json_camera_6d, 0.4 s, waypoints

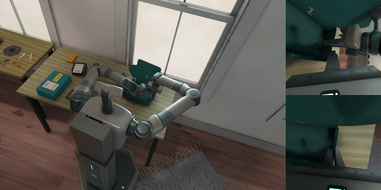R 88 26 1750, -10 62 77, 89 41 -21, 9. L 65 13 1669, 68 37 63, 72 -50 -49, 0. Base. Camera 2178, 11 -62 -77
{"right": {"position": [0.088, 0.026, 1.750], "rotation": [0.448, -0.666, 0.597, 0.888, 0.408, -0.211], "gripper": 0.009}, "left": {"position": [0.065, 0.013, 1.669], "rotation": [-0.135, -0.785, 0.604, 0.716, -0.499, -0.488], "gripper": 0.000}, "base": [0.000, 0.000, 0.000]}

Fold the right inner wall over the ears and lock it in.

{"right": {"position": [0.087, 0.030, 1.754], "rotation": [0.455, -0.661, 0.597, 0.884, 0.419, -0.210], "gripper": 0.007}, "left": {"position": [0.063, 0.036, 1.696], "rotation": [-0.140, -0.784, 0.604, 0.712, -0.504, -0.489], "gripper": 0.000}, "base": [0.000, 0.000, 0.000]}
